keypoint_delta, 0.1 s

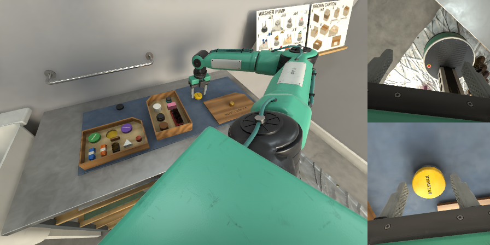R 81 528 661, 0 100 0, 93 0 38, 68. L -515 222 -57, 0 100 0, 64 0 76, 110. Base. Head -50 50. Camera 566, -1 77 64, 100 1 0

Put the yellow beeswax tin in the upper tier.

R500506500 B500500500
